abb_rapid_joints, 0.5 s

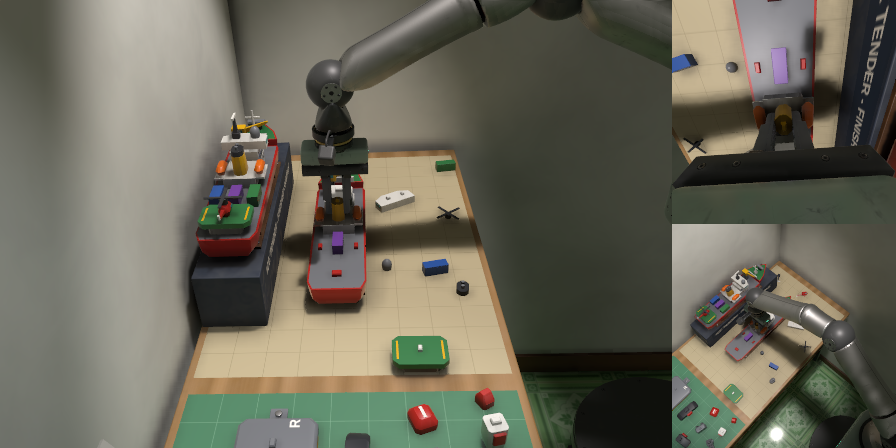R joints 12 59 18 60 -17 63 -86, 717 -47 94, 0 0 -100, 100 1 0, 20. Torso joints 514. Camera 660 850 649, 6 -83 -55, -100 -3 -6
MoveAbsJ [12.4,59.3,17.8,59.8,-17.4,63.1,-85.6], vmax, fine, tool0;
g_MoveTo 19.8;
Set_torso [514.0];

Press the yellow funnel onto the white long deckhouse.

MoveAbsJ [12.2,61.1,17.5,59.2,-17.6,62.1,-85.6], vmax, fine, tool0;
g_MoveTo 10.1;
